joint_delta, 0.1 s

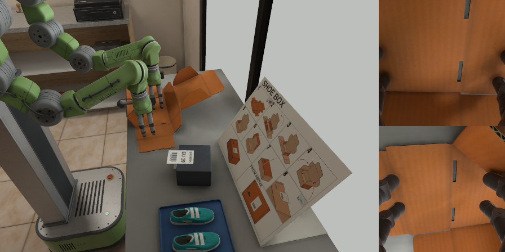R joints -5 -19 45 86 136 138 45, 439 -128 36, 6 15 -99, -3 99 15, 92, tips 19 -55 147, 18 54 147, -18 54 147, -18 -55 147. L joints -15 -2 38 72 129 135 56, 488 87 15, 1 0 -100, -2 100 0, 126, tips 18 73 146, 18 -73 146, -18 -72 146, -18 72 146. Torso joints 710. Base. Camera 483 -938 658, 12 77 -63, 98 -18 -2

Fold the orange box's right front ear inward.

R514505523484481529468502t500500500i500501500m500500500r500500500 L502500482502520475511488t499490503i500508502m500501500r500499501 T499 B500500500
